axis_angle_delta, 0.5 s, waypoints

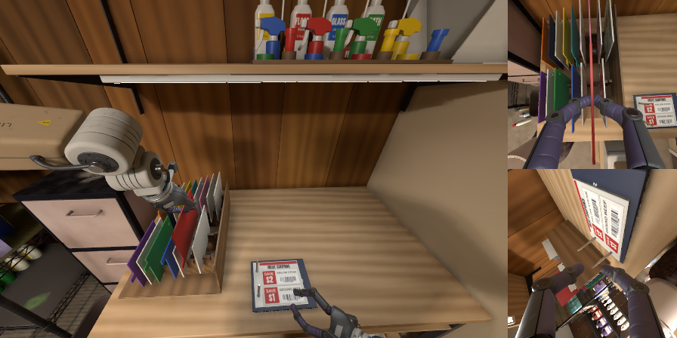R 313 -136 915, 67 66 -34, -60 22 -77, 24, tips 0 -20 146, 0 20 147. L 472 196 1132, 46 1 -89, 0 -100 0, 0, tips 0 7 145, 0 -7 146. Base. Head -2 32. Camera 105 -5 1503, 85 -3 -53, -3 -100 0

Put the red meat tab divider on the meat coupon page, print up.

right position: 1.4 0.7 9.6; rotation: 0.87 0.48 0.12 42.7; gripper: 2.4; thumb: 0.0 0.0 0.0; index: 0.0 0.0 0.0
left position: -4.9 -1.6 8.7; rotation: -0.57 -0.71 -0.41 21.1; thumb: 0.0 -2.6 -1.7; index: 0.0 3.8 -2.8
base: 0.0 0.0 0.0
head: 0.1 0.1
